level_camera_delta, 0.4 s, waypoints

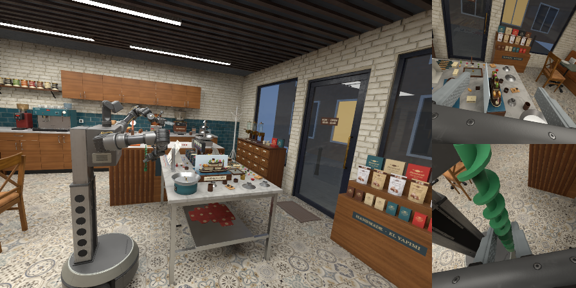R -590 448 1554, -72 57 39, 48 0 88, 25. L -426 124 1796, 97 22 8, 8 -1 -100, 110. Base. Camera 678, 1 16 99, 100 -7 0

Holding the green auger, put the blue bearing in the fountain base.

R499499500500500500495 L498500502 B508500463
